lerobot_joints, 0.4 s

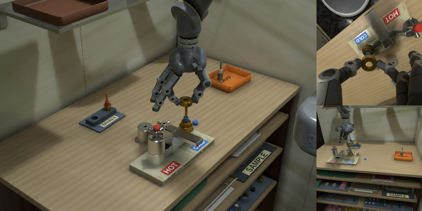R joints 16 44 7 105 -18 37 -64, 583 -90 175, 0 1 -100, 62 79 0, 33, tips 0 -30 175, 30 102 173, 0 27 177, -30 95 176. Torso joints 908. Camera -88 923 860, 53 -68 -51, -79 -61 0
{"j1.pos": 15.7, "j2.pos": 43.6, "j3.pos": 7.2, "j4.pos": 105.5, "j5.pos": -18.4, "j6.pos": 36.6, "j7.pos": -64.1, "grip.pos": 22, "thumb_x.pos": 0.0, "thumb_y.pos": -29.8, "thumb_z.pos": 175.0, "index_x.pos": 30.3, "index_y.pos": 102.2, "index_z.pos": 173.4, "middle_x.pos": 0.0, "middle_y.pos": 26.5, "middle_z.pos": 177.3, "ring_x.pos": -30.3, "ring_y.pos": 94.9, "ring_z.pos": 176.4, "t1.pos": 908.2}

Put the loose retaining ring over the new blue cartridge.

{"j1.pos": 15.9, "j2.pos": 44.3, "j3.pos": 7.2, "j4.pos": 105.5, "j5.pos": -18.5, "j6.pos": 35.8, "j7.pos": -64.3, "grip.pos": 12, "thumb_x.pos": 0.0, "thumb_y.pos": -7.8, "thumb_z.pos": 167.0, "index_x.pos": 30.3, "index_y.pos": 100.2, "index_z.pos": 174.4, "middle_x.pos": 0.0, "middle_y.pos": -7.4, "middle_z.pos": 163.2, "ring_x.pos": -30.3, "ring_y.pos": 94.5, "ring_z.pos": 176.6, "t1.pos": 908.2}
